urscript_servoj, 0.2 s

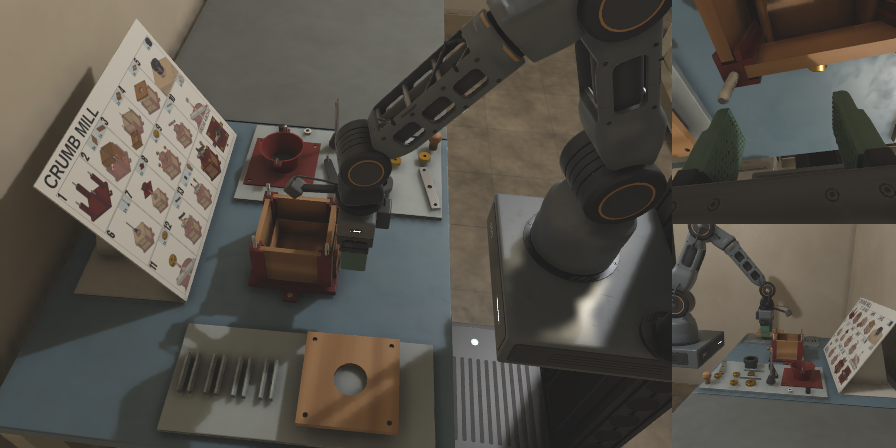R joints -12 15 123 0 41 12, 421 78 101, 0 0 -100, 0 -100 0, 73. Torso joints 520. Base. Camera 398 614 782, 7 -64 -77, -99 -12 2
servoj([-0.2139, 0.2688, 2.1466, -0.0016, 0.7219, 0.2111])
rq_move(57)
set_torso([0.520])
set_base([0.000, 0.000, 0.0000])

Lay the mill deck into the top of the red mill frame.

servoj([-0.3507, 0.2667, 2.1188, 0.0004, 0.7514, 0.3377])
set_base([0.000, 0.000, 0.0004])
